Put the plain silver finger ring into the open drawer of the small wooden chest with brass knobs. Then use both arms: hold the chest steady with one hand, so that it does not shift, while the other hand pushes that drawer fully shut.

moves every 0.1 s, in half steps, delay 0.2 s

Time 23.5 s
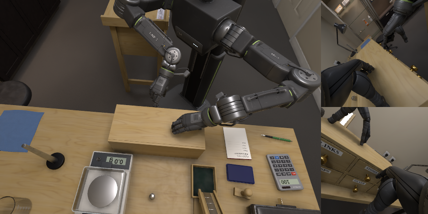C560 R504662354489597479452476416060t513490603i513588604m505537562r491534555l482533550e469600434 L531650318497600499600503493080t513511603i518411604m503410605r489410602l476412586e623614343

R496446543e484462533 L504442503m502501501
R490416541i501507496e494424544 L511414503m499500500
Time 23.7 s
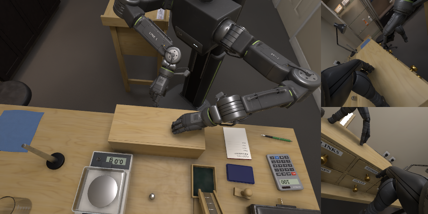C560 R504661354489597479452476416062t513490603i514592603m505537562r491534555l482533550e469600434 L531650318498600500600502492080t512511603i518411604m505410605r489410602l476412586e623614343

R480394540i498495502e499410555 L521402505
R472388537i498492503e494418562 L530400505m498499499
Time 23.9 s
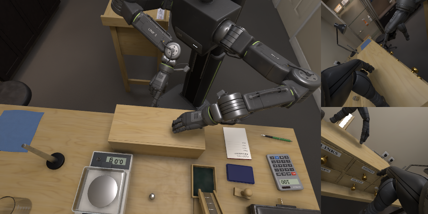C560 R503655358489597478452476416065t513490603i515598600m505537562r491534555l482533550e467595438 L532643318499600500600501492080t512511603i518411604m505411606r489410602l476412586e623612343

R470402534i498492503e489440560 L530414502
R472422528 L525430500
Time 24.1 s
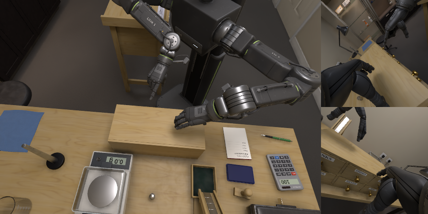C560 R502648361489597478452475416063t513490603i514594602m505537562r491534555l482533550e467591441 L533637318499600500600501492080t512511603i518411604m504411606r489410602l476412586e623611343

R479450520 L516454501
hold
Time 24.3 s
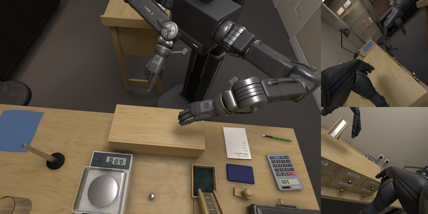C560 R499638364489597478452476416059t513490603i513586605m505537562r491534555l482533550e465583449 L537628318499600500600501492080t512511603i518411604m503410605r489410602l476412586e623610344

R497490506
hold
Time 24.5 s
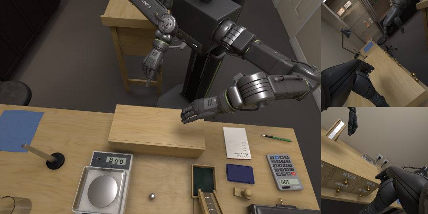C560 R497635365489597478452476416059t513490603i513585605m505537562r491534555l482533550e465582450 L537626318499600500600501492080t512511603i518411604m503410605r489410602l476412586e623609344

hold
L502498504
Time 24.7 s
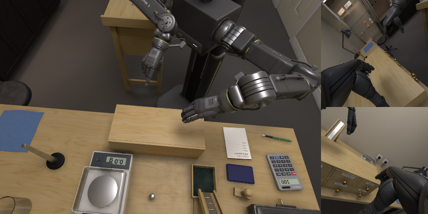C560 R497635365489597479452476416059t513490603i513585605m505537562r491534555l482533550e464582451 L538625318499600500600501492080t512511603i518411604m503410605r489410602l476412586e623609344

hold
hold
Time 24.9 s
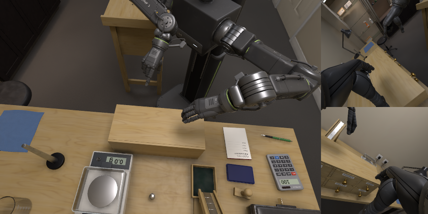C560 R497635365489597479452476416059t513490603i513585605m505537562r491534555l482533550e464582451 L538625318499600500600501492080t512511603i518411604m503410605r489410602l476412586e623609344

hold
hold
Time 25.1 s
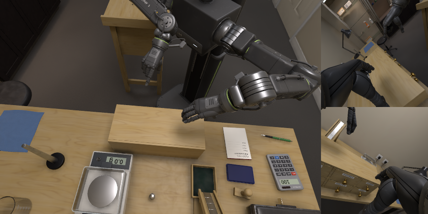C560 R497635365489597479452476416059t513490603i513585605m505537562r491534555l482533550e464582451 L538625318499600500600501492080t512511603i518411604m503410605r489410602l476412586e623609344

hold
hold
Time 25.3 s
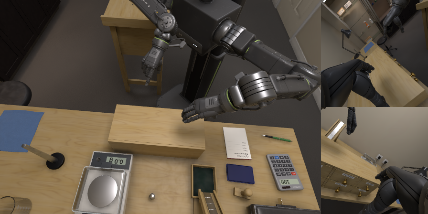C560 R497635365489597479452476416059t513490603i513585605m505537562r491534555l482533550e464582451 L538625318499600500600501492080t512511603i518411604m503410605r489410602l476412586e623609344

hold
hold
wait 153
done
